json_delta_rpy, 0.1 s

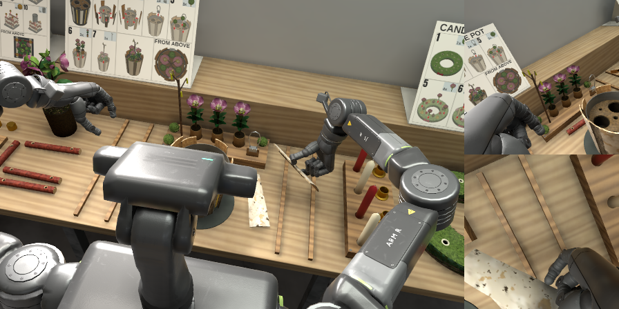R 536 -185 1000, -35 71 -62, 27 -56 -79, 28, tips 17 17 107, 17 76 108, 7 45 62, -10 43 56, -22 42 51. L 420 286 1179, 4 -39 -92, -94 29 -16, 26, tips 15 -18 124, 15 -75 125, 7 -44 74, -10 -40 66, -22 -39 59. Base. Camera -194 -88 1796, 68 8 -73, 17 -98 6

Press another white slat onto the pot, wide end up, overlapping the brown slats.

{"right": {"position": {"x": -7.3, "y": 6.1, "z": 4.8}, "rotation": {"roll": 1.4, "pitch": 5.0, "yaw": -3.4}, "grip": 0.14}, "left": {"grip": 0.28}}
